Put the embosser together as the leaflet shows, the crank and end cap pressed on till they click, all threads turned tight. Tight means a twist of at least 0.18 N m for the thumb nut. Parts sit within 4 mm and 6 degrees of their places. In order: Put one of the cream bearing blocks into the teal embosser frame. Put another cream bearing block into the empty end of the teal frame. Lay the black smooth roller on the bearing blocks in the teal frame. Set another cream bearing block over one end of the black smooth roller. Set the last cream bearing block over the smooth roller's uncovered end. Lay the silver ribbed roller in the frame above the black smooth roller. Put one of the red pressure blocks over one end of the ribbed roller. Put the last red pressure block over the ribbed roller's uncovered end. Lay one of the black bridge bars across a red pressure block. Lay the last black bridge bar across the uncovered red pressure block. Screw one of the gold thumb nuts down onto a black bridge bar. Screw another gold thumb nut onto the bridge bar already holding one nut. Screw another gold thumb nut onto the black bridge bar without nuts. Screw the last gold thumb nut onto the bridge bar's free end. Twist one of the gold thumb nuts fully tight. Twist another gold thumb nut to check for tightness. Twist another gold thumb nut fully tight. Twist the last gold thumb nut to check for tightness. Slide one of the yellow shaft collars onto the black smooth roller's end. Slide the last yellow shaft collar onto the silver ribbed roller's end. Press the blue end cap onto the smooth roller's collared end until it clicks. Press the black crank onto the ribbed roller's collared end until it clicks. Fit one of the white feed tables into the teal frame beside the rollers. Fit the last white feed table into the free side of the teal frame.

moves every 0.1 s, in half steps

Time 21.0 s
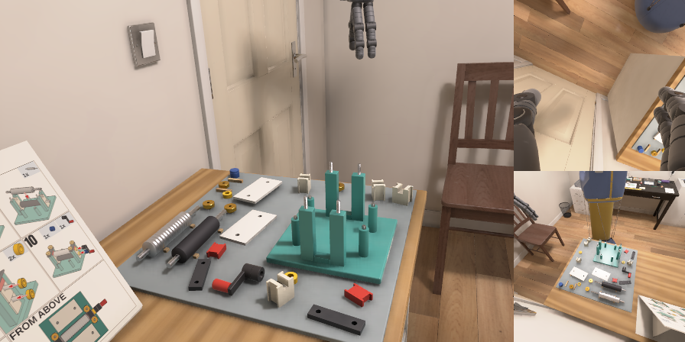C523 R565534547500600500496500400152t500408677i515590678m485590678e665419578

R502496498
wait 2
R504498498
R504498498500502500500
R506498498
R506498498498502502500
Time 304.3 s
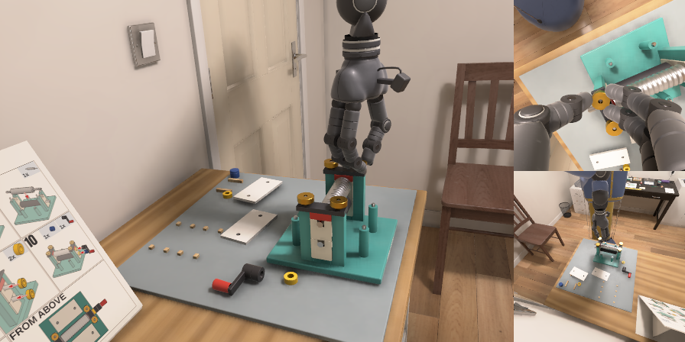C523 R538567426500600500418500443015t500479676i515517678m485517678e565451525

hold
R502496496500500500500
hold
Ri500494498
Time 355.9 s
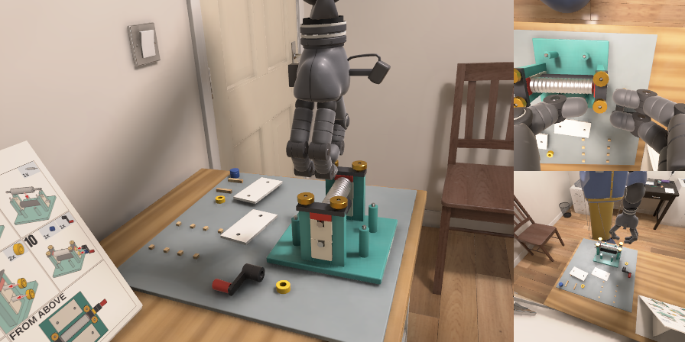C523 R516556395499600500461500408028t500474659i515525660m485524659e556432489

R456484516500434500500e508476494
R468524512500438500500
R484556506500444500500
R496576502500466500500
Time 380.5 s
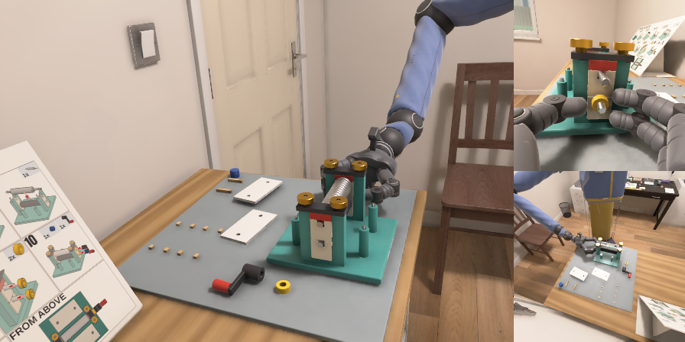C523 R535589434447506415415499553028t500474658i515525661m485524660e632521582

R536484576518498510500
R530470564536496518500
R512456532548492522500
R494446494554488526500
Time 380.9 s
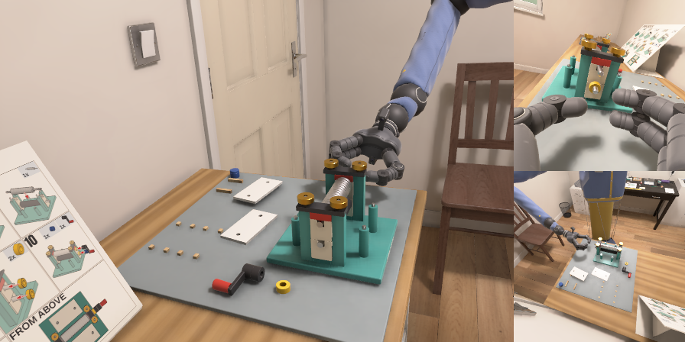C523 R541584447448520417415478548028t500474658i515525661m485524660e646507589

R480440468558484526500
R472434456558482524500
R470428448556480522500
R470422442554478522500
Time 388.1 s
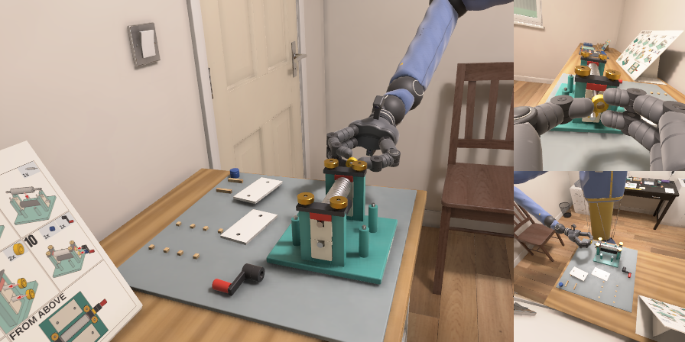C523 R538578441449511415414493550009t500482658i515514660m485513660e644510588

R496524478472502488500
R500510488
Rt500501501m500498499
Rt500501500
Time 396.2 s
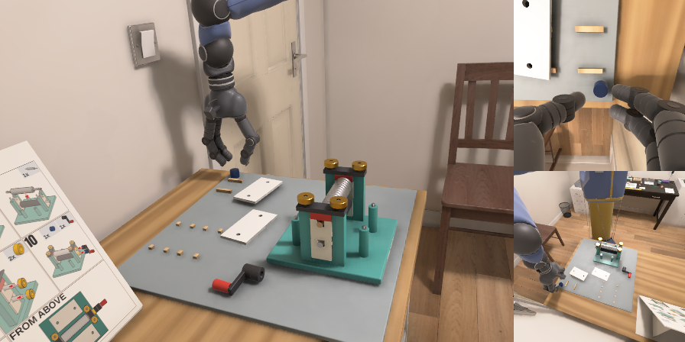C523 R475588497504600506411501546033t500470676i515526678m485525678e568474536

Rt500501500i500499500m500501500
Rt500501500i500501500
R500500496i500502501
R500500496
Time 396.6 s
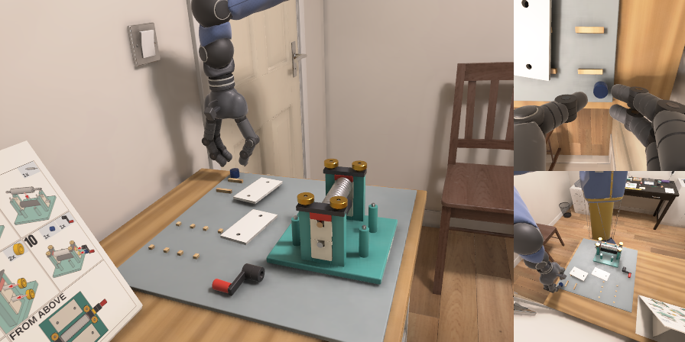C523 R475588496504600506411500546030t500473676i515525678m485526678e567474536

R500498496
hold
hold
R502514496t500504500i500495500m500496500e494506492
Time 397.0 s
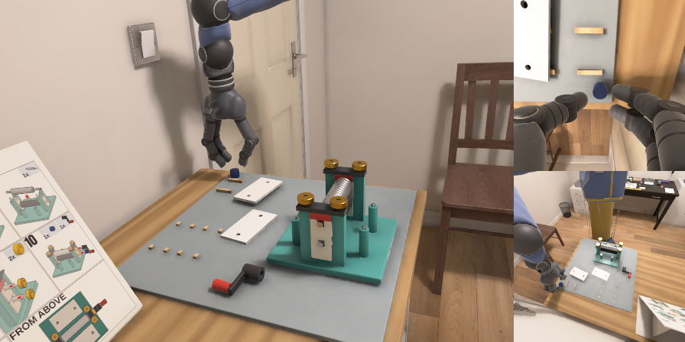C523 R475589496503600506411500546030t500473676i515526678m485526678e567474535

R504530496e492500488
R504534496t500504500i500495500m500495500e492506488
R502528496500498500500t500504500i500495500m500495500e494516492
R502516498t500504500i500495500m500495500e496518496
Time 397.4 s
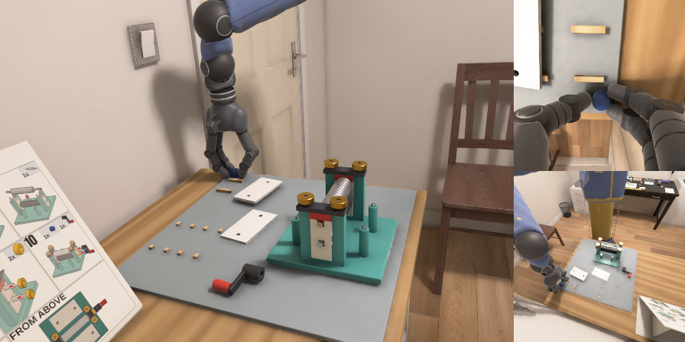C523 R475596496504600506411500545019t500478676i515519678m485520678e566475534

Rt500504500i500495500m500495500e498508498
Rt500504500i500495500m500495500
R504500498500500500500t500499500i500494500m500501500
hold
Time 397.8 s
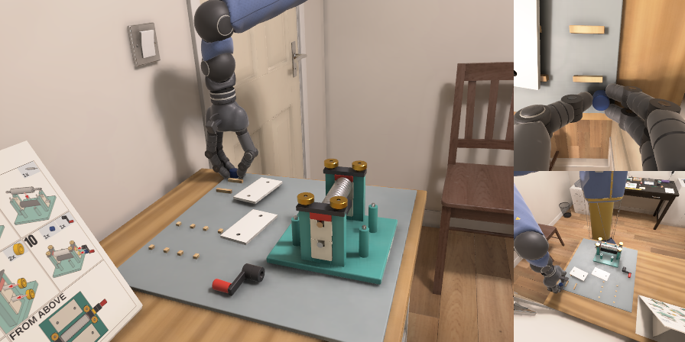C523 R475596496503600506411500545016t500480677i515518679m485518679e566475534

Ri500493499m500501499
Ri500492499
hold
Ri500492499
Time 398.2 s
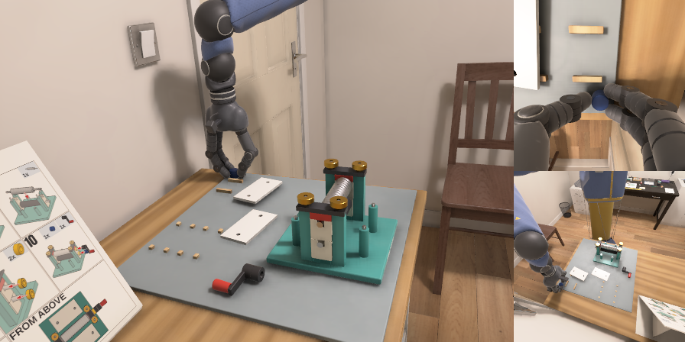C523 R474596496502600506411499546017t500478677i515515680m485519678e566475534

Ri500492498
Rt500505498i500493497m500497499
Rt500517494i500486494m500488496
Rt500526488i500479490m500481492
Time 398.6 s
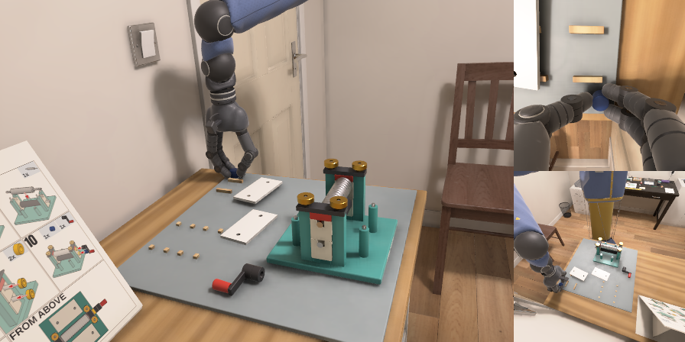C523 R474596496503600506411500546011t500481676i515513678m485517677e566475534

Rt500527487i500476489m500480492
Rt500526487i500476489m500479492
R506492498498500500500
R512462494492500502500m500480491
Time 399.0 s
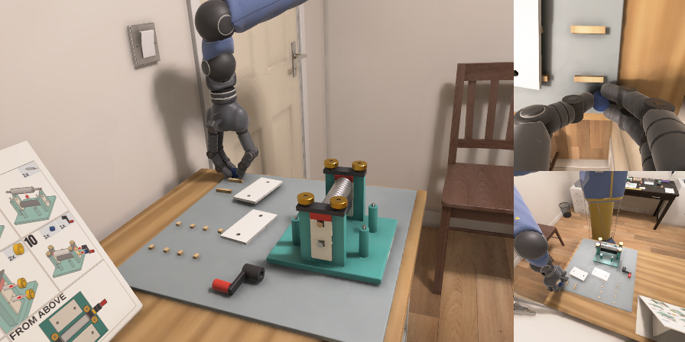C523 R475595496503600505411500546009t500482675i515511678m485516677e567475535

R520434488482500508500t500524489i500479491m500481492e538474550
R534442478470500514500t500519492i500483493m500485494e566484584
R548470468462498516500t500522490i500481491m500483493e584514602
R558488460456498518500t500525488i500479490m500481492e596540606
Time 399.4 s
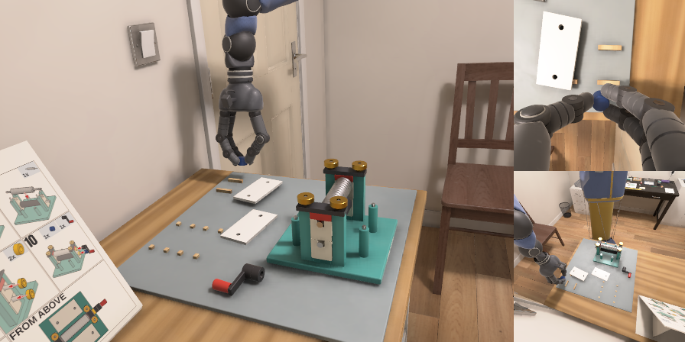C523 R482586490492598483410500545009t500482675i515511678m485516677e580472552

R566498450454500520500t500526487i500478489m500480491e608556606
R576502442454500520500e614564604
R586502436450498522500e624572596
R590502432446498524500e628572588
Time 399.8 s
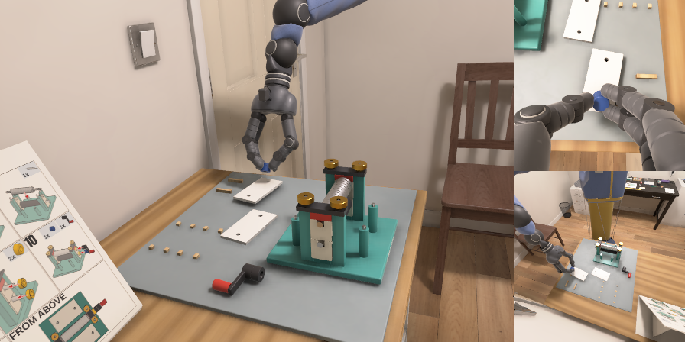C523 R498586477477585452410501544009t500482675i515511678m485516677e604484572

R594506432444500524500e628570574
R592504430444500524500
R588502434446498524500
R586508436448498524500
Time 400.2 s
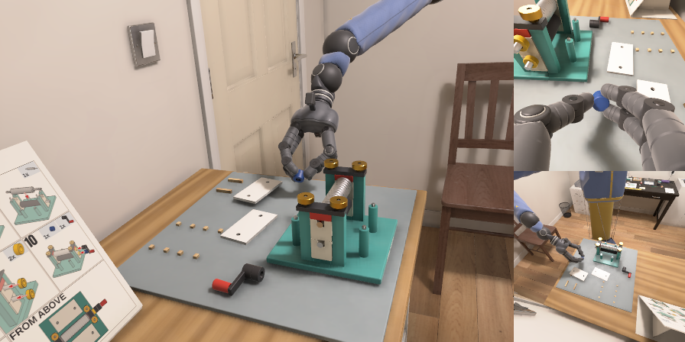C523 R516587461466557425409501542009t500482675i515511678m485516677e628497585

R582508438450500524500
R580508438450500524500e548556510
R580506438452500522500e528558500
R580508438452500522500e514572490
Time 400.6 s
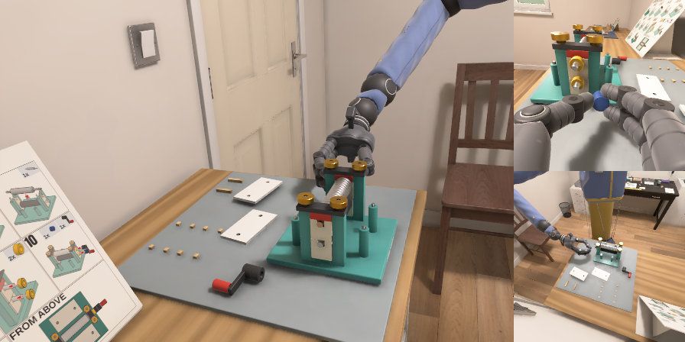C523 R531588449460527413409500542009t500482675i515511678m485516677e639508587

R564508450460502518500e506568488
R536504474478502510500
hold
hold
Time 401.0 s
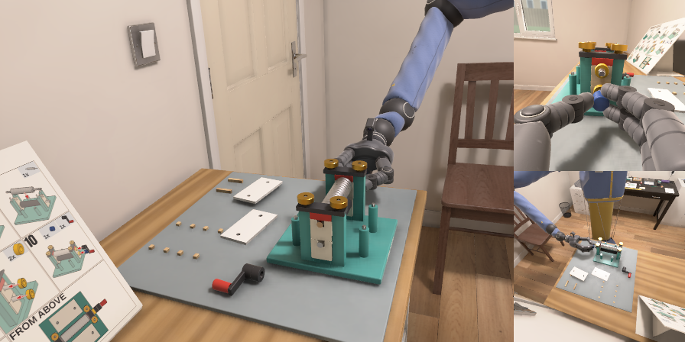C523 R539588443457508410410500543009t500482675i515511678m485516677e640517586

Rm500479490
hold
hold
R504498500
hold
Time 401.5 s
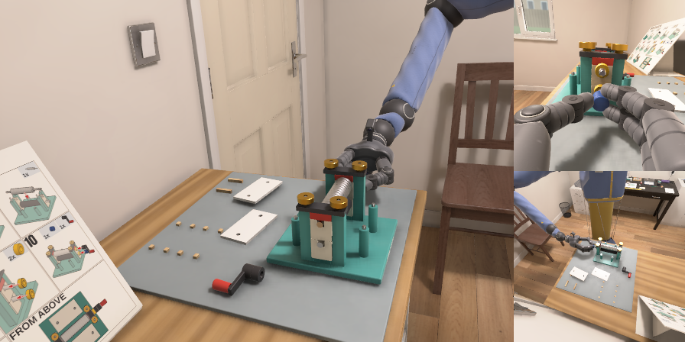C523 R539588443458507410409500543009t500482675i515511678m485516677e640517586

hold
hold
R498498490
R494498482502500502500
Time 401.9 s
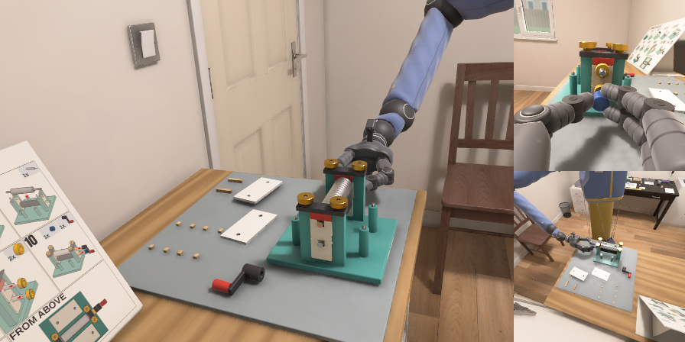C523 R539589441458507410409500542009t500482675i515511678m485516677e639517585

R492498480
R494496482
Rt500523489i500481491m500481491
R500498494t500518492i500485494m500485494
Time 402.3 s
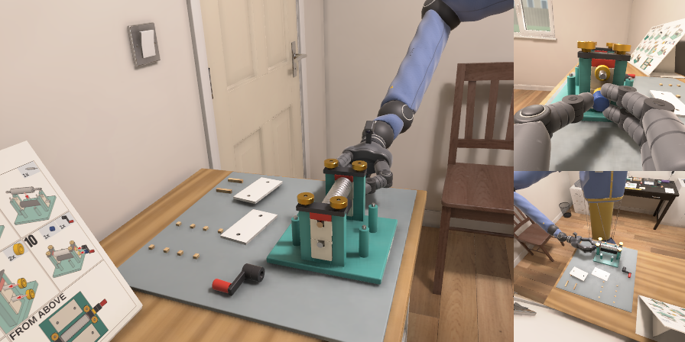C523 R537588439458508410409499543009t500482675i515511678m485516677e637518584

hold
hold
R500498494
R500498492
R498496490
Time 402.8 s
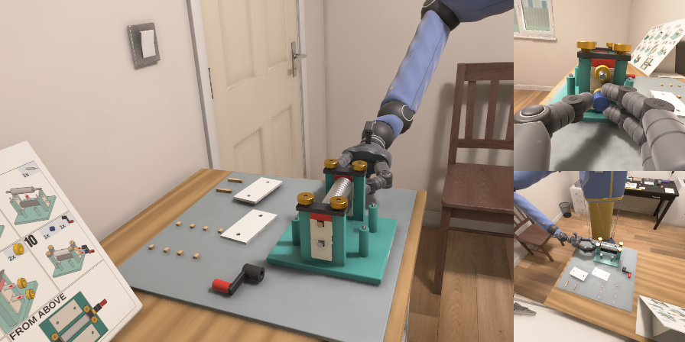C523 R537589438458508410409499543010t500482675i515512678m485516677e636519584

R498496488t500519492i500484493m500484493
R498496486t500522490i500482492m500482492
R496496484t500525488i500479490m500480491
Rt500526487i500479490m500479490
